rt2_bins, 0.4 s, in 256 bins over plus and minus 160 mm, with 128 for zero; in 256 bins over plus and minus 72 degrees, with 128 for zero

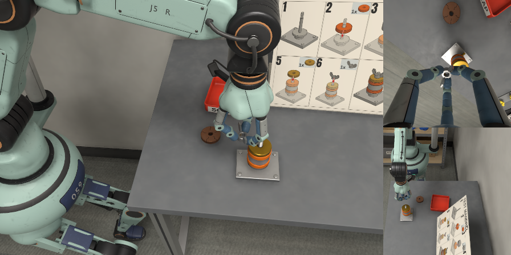R 520 4 141, -1 0 -100, 96 26 -1, 16, tips 0 -16 146, 13 8 145, -14 8 146. Base. Camera 511 -375 624, -16 62 -77, 99 14 -9

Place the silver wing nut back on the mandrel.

0 154 137 119 128 128 128 253 128 128 128 128 128 128 128 128 128 128 128 128
